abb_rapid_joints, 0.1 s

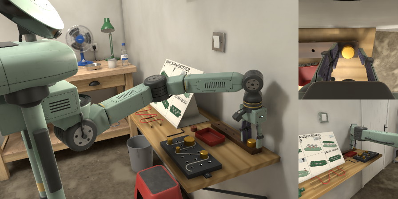R joints -7 100 88 67 86 92 136, 810 -298 46, 10 -3 -99, -29 -96 0, 54. Torso joints 569. Base. Camera 32 -711 536, 54 77 -35, 80 -60 -6
MoveAbsJ [-6.7,99.6,87.7,67.4,86.3,91.6,135.6], vmax, fine, tool0;
g_MoveTo 53.5;
Set_torso [568.9];
Set_base [0.0,0.0,0.0];

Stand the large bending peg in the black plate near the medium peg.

MoveAbsJ [-6.8,99.5,87.8,67.6,86.4,91.4,135.5], vmax, fine, tool0;
Set_base [0.0,0.2,0.0];
